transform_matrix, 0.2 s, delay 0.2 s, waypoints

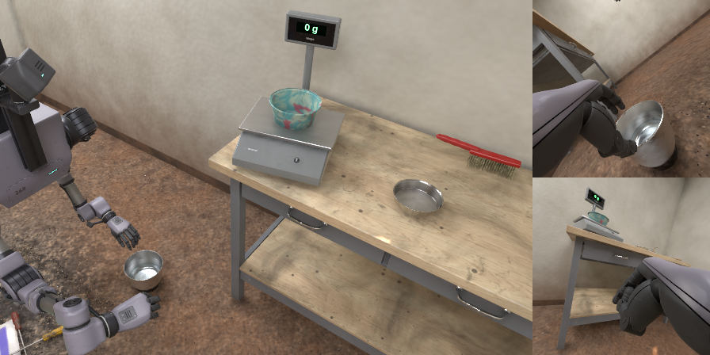R 658 -73 637, -9 70 -71, 52 64 57, 0, tips 21 44 80, 20 47 124, 5 44 74, -11 40 66, -27 38 60. L 103 257 203, 48 -4 -88, -87 6 -48, 60, tips 15 -9 124, 24 -84 125, 5 -84 125, -14 -84 122, -36 -84 110. Base. Camera 1303 -539 1733, -40 66 -64, 83 55 5
right matrix: -0.850 0.519 -0.090 0.658 0.317 0.641 0.699 -0.073 0.421 0.566 -0.709 0.637; gripper: 0.000; thumb: 0.021 0.044 0.080; index: 0.020 0.047 0.124; middle: 0.005 0.044 0.074; ring: -0.011 0.040 0.066; little: -0.027 0.038 0.060
left matrix: -0.069 -0.874 0.482 0.103 -0.998 0.058 -0.036 0.257 0.003 -0.483 -0.876 0.203; gripper: 0.060; thumb: 0.015 -0.009 0.124; index: 0.024 -0.084 0.125; middle: 0.005 -0.084 0.125; ring: -0.014 -0.084 0.122; little: -0.036 -0.084 0.110
base: 0.000 0.000 0.000

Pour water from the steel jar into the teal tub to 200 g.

right matrix: -0.850 0.519 -0.090 0.658 0.317 0.641 0.699 -0.073 0.420 0.566 -0.709 0.636; little: -0.027 0.037 0.060
left matrix: -0.069 -0.873 0.483 0.104 -0.998 0.059 -0.036 0.257 0.003 -0.484 -0.875 0.202; gripper: 0.059; thumb: 0.015 -0.010 0.125; middle: 0.005 -0.084 0.126
